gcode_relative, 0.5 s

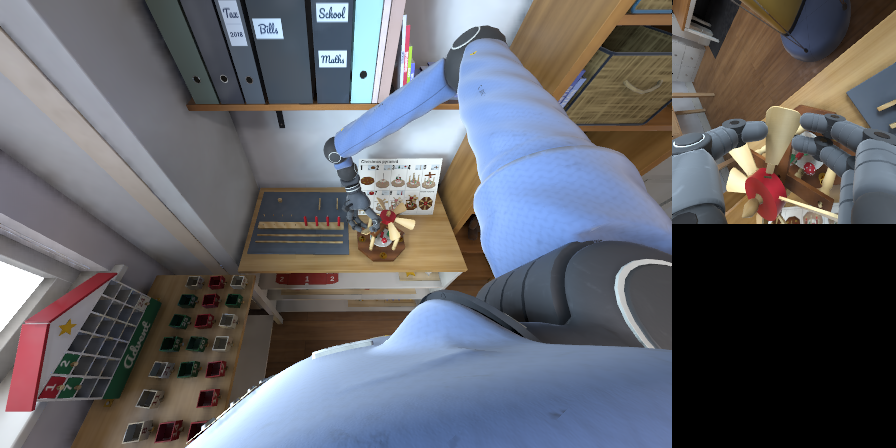R 573 -368 199, -55 -13 -82, 74 38 -56, 32, tips 0 -31 159, 15 28 160, -15 21 160. Base. Head -23 53. Camera 127 -36 971, 55 -23 -80, -39 -92 0

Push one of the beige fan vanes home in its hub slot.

G91 G1 X-1.0 Y-3.1 Z3.2 A2.0 B0.4 C0.8 S17.9
